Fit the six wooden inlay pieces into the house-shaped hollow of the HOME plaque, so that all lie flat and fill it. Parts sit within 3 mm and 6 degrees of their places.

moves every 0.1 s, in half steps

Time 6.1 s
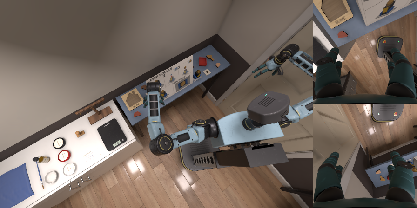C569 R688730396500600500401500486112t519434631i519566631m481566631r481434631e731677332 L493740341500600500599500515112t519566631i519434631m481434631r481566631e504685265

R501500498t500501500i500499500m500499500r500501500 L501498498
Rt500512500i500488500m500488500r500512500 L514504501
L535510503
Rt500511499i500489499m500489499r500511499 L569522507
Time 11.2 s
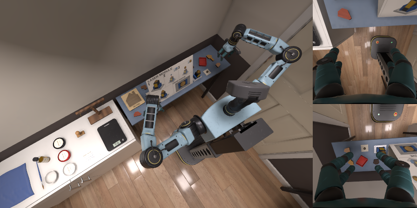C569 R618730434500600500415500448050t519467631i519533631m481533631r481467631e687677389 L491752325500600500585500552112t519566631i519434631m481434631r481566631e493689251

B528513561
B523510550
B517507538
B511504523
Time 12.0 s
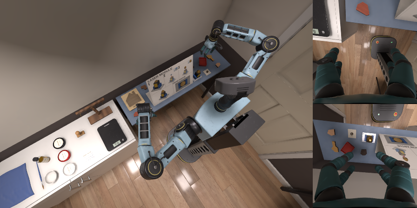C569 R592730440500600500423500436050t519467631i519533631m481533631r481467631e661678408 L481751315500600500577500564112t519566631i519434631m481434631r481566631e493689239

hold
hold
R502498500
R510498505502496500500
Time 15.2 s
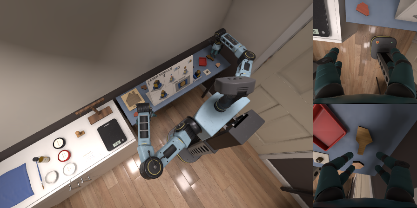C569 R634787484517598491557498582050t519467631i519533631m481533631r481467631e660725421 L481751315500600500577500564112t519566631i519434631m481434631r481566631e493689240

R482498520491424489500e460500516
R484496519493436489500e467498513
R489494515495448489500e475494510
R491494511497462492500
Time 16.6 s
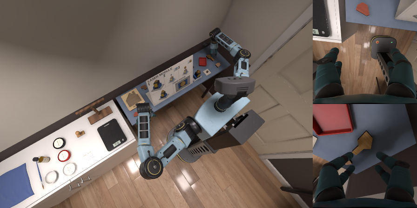C569 R631787488528596495516500599050t519467631i519533631m481533631r481467631e652725424 L481751315500600500577500564112t519566631i519434631m481434631r481566631e493689240

R502550498502500500500
R500558498
R500554498
R500542498
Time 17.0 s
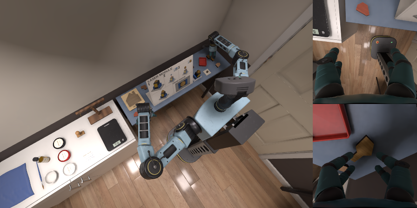C569 R632795489528596495516500599050t519467631i519533631m481533631r481467631e650728424 L481751315500600500577500564112t519566631i519434631m481434631r481566631e493689240

R500524498
hold
hold
hold
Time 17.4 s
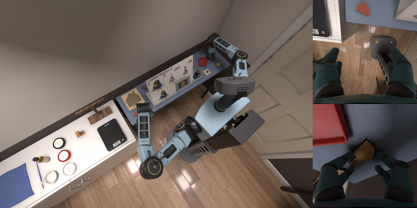C569 R632799489528596496516500599050t519467631i519533631m481533631r481467631e649729424 L481751315500600500577500564112t519566631i519434631m481434631r481566631e493689239

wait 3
R502500498
R502502498
R502504498
R500506498
R500506498
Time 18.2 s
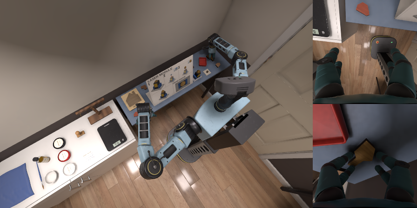C569 R632799489528596496516500599050t519467631i519533631m481533631r481467631e649729424 L481751315500600500577500564112t519566631i519434631m481434631r481566631e493689240

hold
R500498498
hold
hold
hold
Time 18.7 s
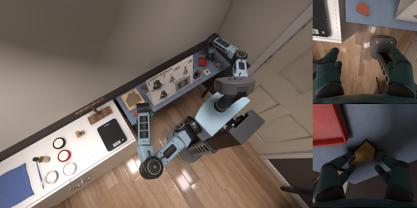C569 R632800489528596496516500599050t519467631i519533631m481533631r481467631e649729424 L480752315500600500577500564112t519566631i519434631m481434631r481566631e493689240

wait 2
R500498498t500505500i500495500m500495500r500505500
Rt500512500i500488500m500488500r500512500
R500496498t500509500i500491500m500491500r500509500
Rt500504499i500493499m500493499r500507499
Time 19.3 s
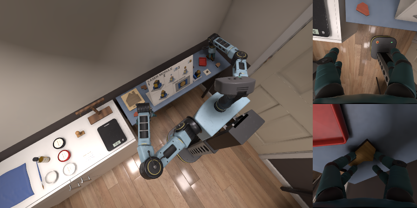C569 R632799489528596496516500599038t519474632i519528632m481525631r481475631e649729424 L480751315500600500577500564112t519566631i519434631m481434631r481566631e493689240

Rt500504498i500491497m500494498r500506498
hold
Rt500507499i500489498m500494499r500506499
Rt500508499i500490498m500496499
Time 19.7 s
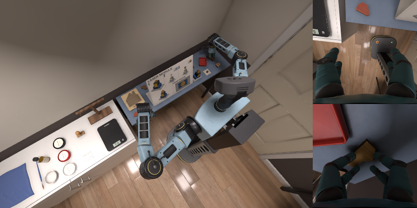C569 R632799489528596496516500599037t519473631i519526631m481519630r481481630e649729424 L481751315500600500577500564112t519566631i519434631m481434631r481566631e493689240

hold
hold
hold
R500480498
R500460496500506500500
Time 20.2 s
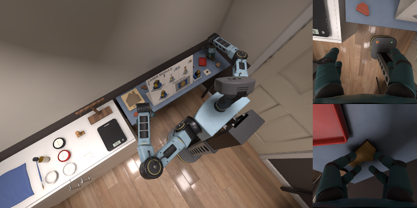C569 R632799489528596496516500599037t519474631i519527631m481517629r481483629e650729424 L481751315500600500577500564112t519566631i519434631m481434631r481566631e493689240

R501440490500530500500
R502430482500562500500
R502432474500590500500
R503440468498610498500
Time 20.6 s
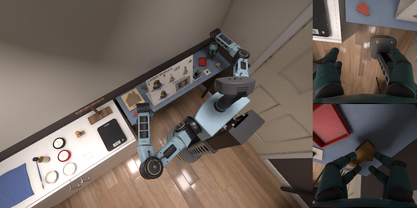C569 R632787486525596487549499587037t519474631i519527631m481517629r481484629e651726424 L481751315500600500577500564112t519566631i519434631m481434631r481566631e493689240

R505448464498618498500
R506454462498622500500
R506456462498622500500
R506458462498624500500
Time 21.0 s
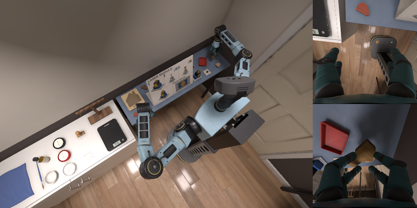C569 R632781481513596475590499544037t519474631i519527631m481517629r481484629e654724423 L480752315500600500577500564112t519566631i519434631m481434631r481566631e493689240

R506462462498624500500
R506464462498624500500
R506464460498624502500
R506464460498624502500
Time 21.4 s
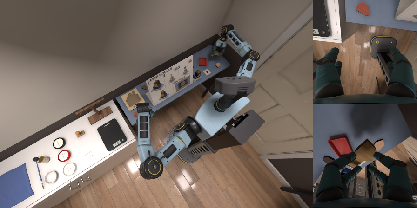C569 R632775475494596472597499475037t519474631i519527631m481517629r481484629e664722419 L481751315500600500577500564112t519566631i519434631m481434631r481566631e493689240

R506464458498624502500
R506464458498624502500
R504466458500624502500
R504466458500622502500
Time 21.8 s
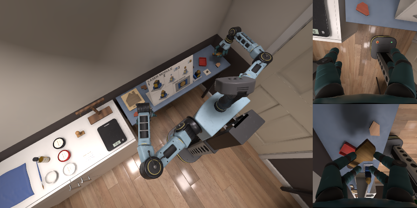C569 R633769468476596486550500413037t519474631i519527631m481517629r481484629e678714408 L481751315500600500577500564112t519566631i519434631m481434631r481566631e492689240

R502468458500618504500e559446425
R502470462500610504500
R501476468500588504500
R502484476498566504500
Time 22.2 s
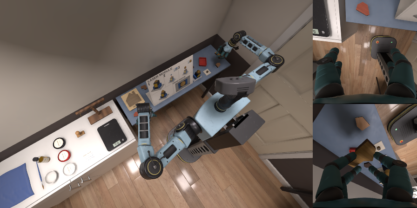C569 R633764463471596503493501400037t519474631i519527631m481517629r481484629e687705396 L481751315500600500577500564112t519566631i519434631m481434631r481566631e492689240

R502490484498538502500
hold
hold
hold
hold
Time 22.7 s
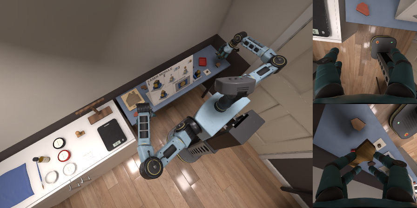C569 R633763461471595505481500402037t519474631i519527631m481517629r481484629e688703393 L481751315500600500577500564112t519566631i519434631m481434631r481566631e492689240

hold
B500504500
B499510500
B498517500
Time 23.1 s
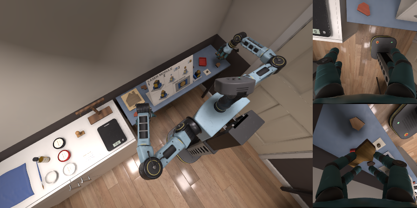C569 R632764460470595505481499402037t519474631i519527631m481517629r481484629e687703392 L479751314500600500577500564112t519566631i519434631m481434631r481566631e491689238

B498525500
B497532501
B496539501
B496545501
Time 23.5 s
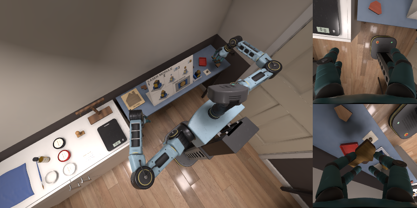C569 R621763450471595505482499402037t519474631i519527631m481517629r481484629e678703383 L469751303500600500577500564112t519566631i519434631m481434631r481566631e483689229

B496551500
R498498498 B495556500
B494560501
B494564501
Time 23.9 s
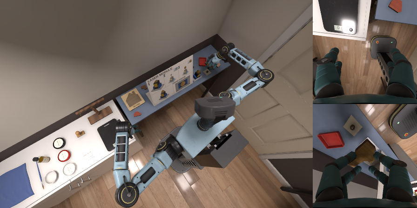C569 R604763433471595505482499402037t519474631i519527631m481517629r481484629e661703367 L452751286500600500577500564112t519566631i519434631m481434631r481566631e466689213

B494568501
B493571500
B493573501
B493574501
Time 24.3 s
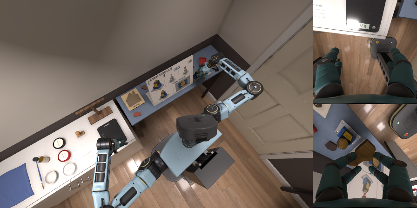C569 R582763412471595505482499402037t519474631i519527631m481517629r481484629e640703347 L431751264500600500577500564112t519566631i519434631m481434631r481566631e446689192

B493574501
B493574501
B493573501
B494571501
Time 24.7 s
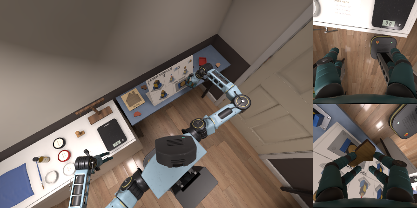C569 R560763390471595505482499402037t519474631i519527631m481517629r481484629e618703325 L409752242500600500576500564112t519566631i519434631m481434631r481566631e424689170

B494568500
B494565500
B494561501
B495557501
